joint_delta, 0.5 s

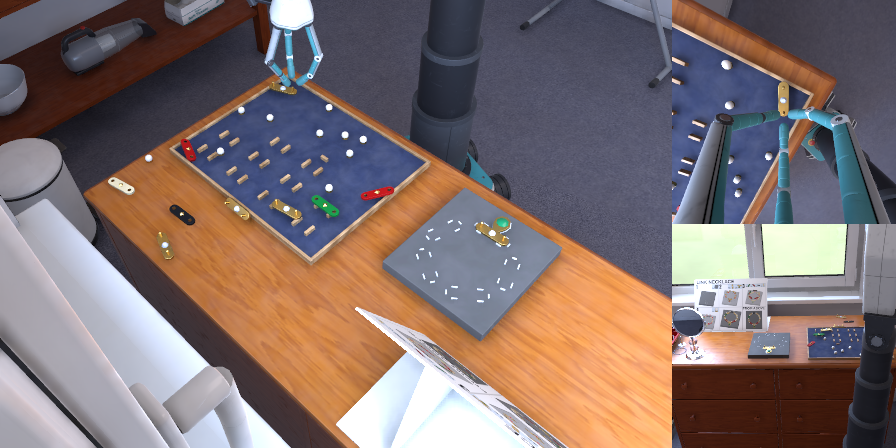R joints -8 95 -92 133 -8 -41 -10, 12 -405 48, -8 -4 -100, -29 96 -2, 14, tips 0 -13 199, 12 7 200, -12 7 200. Torso joints 548. Base. Camera 998 -736 837, -58 24 -78, 42 91 -3

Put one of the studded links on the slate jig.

R501489506490519503484501i500500500m501500500 B500500500
